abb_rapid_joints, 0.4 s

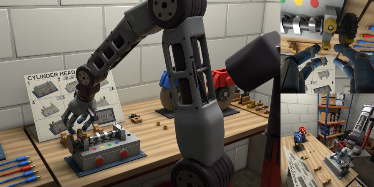R joints 46 7 123 -11 21 -72, 666 -393 142, 28 -40 -87, 82 57 1, 28, tips 19 -22 146, 18 22 146, -18 22 146, -18 -22 147. Torso joints 277. Base. Camera 550 650 591, -11 -95 -30, -99 12 -1
MoveAbsJ [46.4,7.1,123.3,-11.3,20.9,-71.6], vmax, fine, tool0;
g_MoveTo 28.0;
Set_thumb [18.8,-21.8,146.3];
Set_index [18.4,22.1,146.5];
Set_middle [-18.4,21.9,146.4];
Set_ring [-18.4,-22.0,146.5];
Set_torso [277.2];
Set_base [0.0,0.0,0.0];

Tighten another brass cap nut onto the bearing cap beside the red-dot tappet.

MoveAbsJ [51.2,7.4,123.0,18.9,22.2,-120.8], vmax, fine, tool0;
Set_thumb [18.7,-21.8,146.3];
Set_index [18.4,22.9,146.5];
